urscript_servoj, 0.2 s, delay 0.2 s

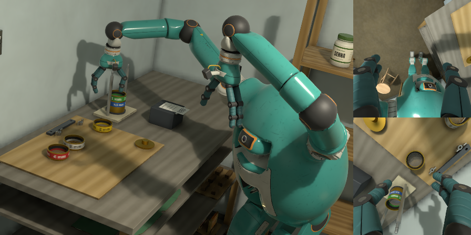R joints 72 120 -60 86 114 -84 2, 371 -619 977, -1 -1 -100, 98 -21 -1, 86, tips 0 -52 146, 12 51 147, -12 50 147. L joints 140 60 -67 90 -57 115 -18, 423 121 1205, 0 0 -100, 0 -100 0, 126, tips 0 75 145, 12 -74 147, -12 -74 147. Torso joints 411. Base. Camera 1378 1222 1774, -55 -74 -39, -83 53 15
servoj([1.2533, 2.0875, -1.0443, 1.4987, 1.9877, -1.4699, 0.0325]) # right
rq_move(82) # right
set_thumb([0.000, -0.052, 0.146]) # right
set_index([0.012, 0.051, 0.147]) # right
set_middle([-0.012, 0.050, 0.147]) # right
servoj([2.4437, 1.0471, -1.1630, 1.5711, -0.9938, 2.0063, -0.3198]) # left
rq_move(0) # left
set_thumb([0.000, 0.075, 0.145]) # left
set_index([0.012, -0.074, 0.147]) # left
set_middle([-0.012, -0.074, 0.147]) # left
set_torso([0.411])
set_base([0.000, 0.000, 0.0000])

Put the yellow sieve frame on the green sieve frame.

servoj([1.1698, 2.0075, -1.1270, 1.5812, 1.9512, -1.2469, 0.1088]) # right
rq_move(81) # right
set_middle([-0.012, 0.051, 0.147]) # right
